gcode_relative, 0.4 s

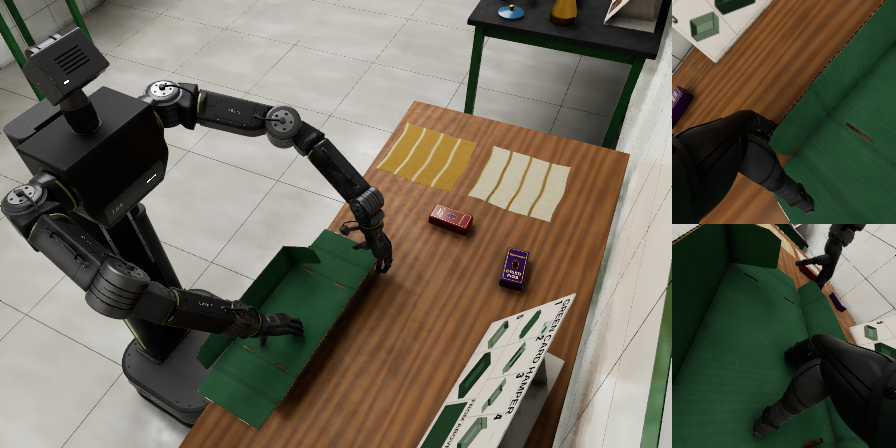R 527 -28 815, 0 -1 -100, 50 86 -1, 81, tips 13 -10 103, 17 89 104, 3 90 105, -10 90 102, -23 87 86. L 621 276 847, -41 1 -91, -90 15 41, 81, tips 12 11 103, 17 -85 105, 3 -90 105, -10 -90 102, -23 -88 86. Base. Camera 1102 -529 2075, -38 54 -75, 85 52 -7

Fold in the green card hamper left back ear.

T2 G91 G1 X-35.8 Y0.9 Z14.7 A-3.4 B0.7 C-7.3 S80.6
T2 M100 (index) 0.4 -1.0 -0.3
